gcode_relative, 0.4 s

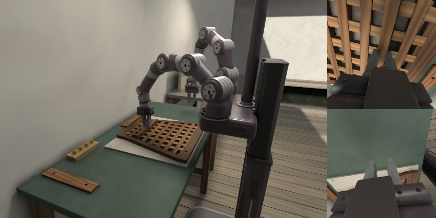R 311 -389 132, 0 0 -100, -100 0 0, 28. L 492 -19 58, -11 0 -99, 99 0 -11, 21. Base. Camera -40 1000 566, 36 -87 -33, -92 -39 1

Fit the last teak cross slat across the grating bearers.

T1 G91 G1 X-0.2 Y0.3 Z0.2
T2 G91 G1 X-0.4 Y-1.6 Z-3.8 A0.0 B0.0 C0.0 S0.2
